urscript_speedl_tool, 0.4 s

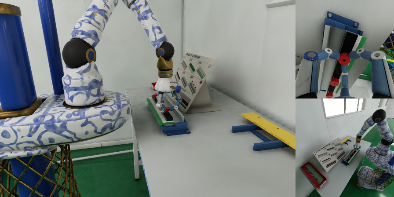R 67 330 853, 1 100 0, -100 1 5, 25, tips 0 -21 132, 18 10 133, -18 11 133. Base. Camera 406, -1 30 95, 100 4 0

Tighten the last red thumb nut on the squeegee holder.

speedl(in_tool([0.000, 0.000, 0.002, 0.00, 0.00, 0.08]), a=5)
rq_move(197)
set_thumb([0.000, -0.010, 0.000])
set_index([0.009, 0.006, 0.001])
set_middle([-0.011, 0.004, 0.000])
set_base([0.000, 0.000, 0.000])
